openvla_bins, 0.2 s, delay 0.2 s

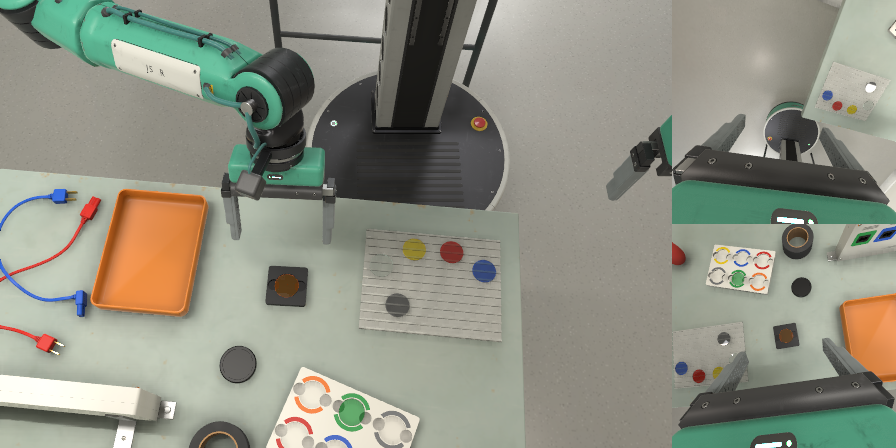R -72 9 775, -2 75 66, -100 -5 3, 110. L 380 -41 669, 0 39 92, -100 0 0, 110. Camera 858, 1 -39 -92

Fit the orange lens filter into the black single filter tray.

done
